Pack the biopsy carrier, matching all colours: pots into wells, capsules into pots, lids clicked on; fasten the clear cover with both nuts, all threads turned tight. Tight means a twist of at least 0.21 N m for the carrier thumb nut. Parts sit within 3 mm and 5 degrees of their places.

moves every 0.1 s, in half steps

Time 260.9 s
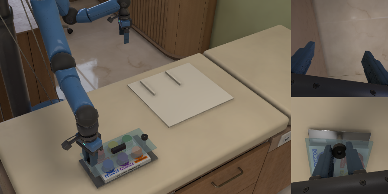C540 R457773477500600500427500568027e424713550 L477784724500600500470500595094e401750725

R500500500500574500500
R500500500500606500500
R498500500500616500500
R498500500500618500500
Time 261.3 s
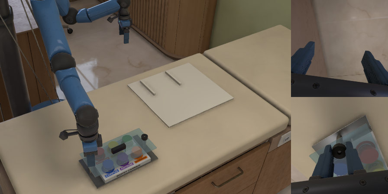C540 R457773477500600500489500599027e424713550 L477784724500600500470500595094e401750725

R498500500500616500500
R500500502500616500500
R500500502500616500500
R500500502500616500500
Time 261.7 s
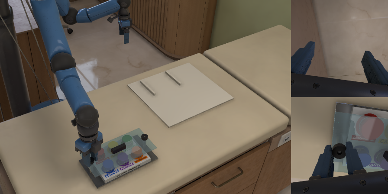C540 R457773477500600500570500571027e424713550 L477784724500600500470500595094e401750725

R500500502500618500500
R500500502500618500500
R500500502500616500500
R500500502500616500500
